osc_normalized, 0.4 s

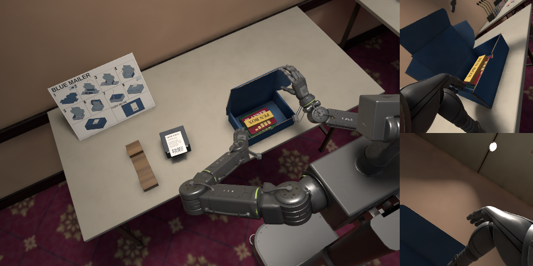R 547 -107 1071, 96 21 -19, 20 0 98, 81, tips 12 -11 103, 18 90 104, 3 90 105, -10 90 102, -23 87 86. L 471 113 845, 17 -12 -98, -80 56 -21, 81, tips 13 11 103, 18 -89 104, 3 -90 105, -11 -90 102, -23 -88 86. Base. Camera -85 491 2112, 48 -15 -87, -45 -89 -9

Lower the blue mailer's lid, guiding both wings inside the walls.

[-0.004, -0.001, 0.000, -0.008, -0.012, 0.000, -1.00, 0.000, 0.000, 0.000, 0.000, 0.000, 0.000, 0.000, 0.000, 0.000, 0.000, 0.000, 0.000, 0.000, 0.000, 0.000, 0.000, 0.000, 0.000, 0.000, 0.000, 0.000, -0.81, 0.000, 0.000, 0.000, 0.000, 0.000, 0.000, 0.000, 0.000, 0.000, 0.000, 0.000, 0.000, 0.000, 0.000, 0.000, 0.000, 0.000, 0.000]
